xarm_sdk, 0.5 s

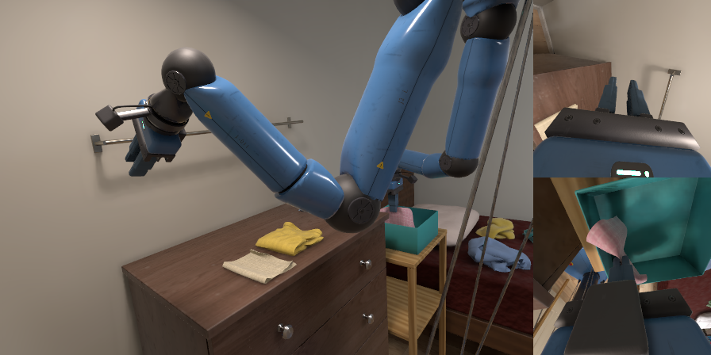R 414 -431 160, -2 -2 -100, 0 -100 2, 3. L 493 541 508, 81 12 -58, 59 -15 79, 22. Base. Camera -78 763 558, 70 -69 -18, -71 -70 -10
right.set_servo_cartesian([414.2, -431.3, 159.8, 178.7, 1.3, -0.1])
right.set_gripper_position(24)
left.set_servo_cartesian([493.4, 541.5, 507.9, 126.0, -11.0, 90.2])
left.set_gripper_position(199)
base.move(0.0, 0.0, 0.0)

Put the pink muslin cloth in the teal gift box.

right.set_servo_cartesian([415.2, -453.4, 139.7, 174.6, 1.7, -0.3])
right.set_gripper_position(40)
left.set_servo_cartesian([493.4, 541.7, 507.8, 126.0, -11.0, 90.2])
base.move(-0.1, 0.1, 0.0)
